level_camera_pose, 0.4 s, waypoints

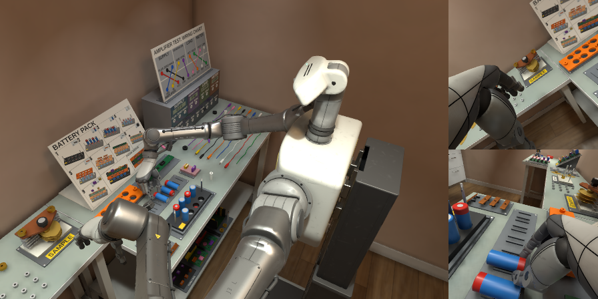R -230 992 945, 35 91 -23, -53 -1 -85, 11, tips 16 32 134, 16 71 136, 7 47 80, -11 43 71. L -274 766 521, 0 100 0, 89 0 -46, 104, tips 9 10 133, 25 -112 135, 7 -113 135, -11 -113 131. Base. Camera 1013, 3 62 79, 100 -5 0
R443748486535591477447499415011t500500500i500500500m500500500r500500500 L432691380500600500589500454104t500500500i500500500m500500500r500500500 B500500500

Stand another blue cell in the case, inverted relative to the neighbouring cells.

R443747486534591477447499415000t504537483i507462482m500500496r500500497 L431691380
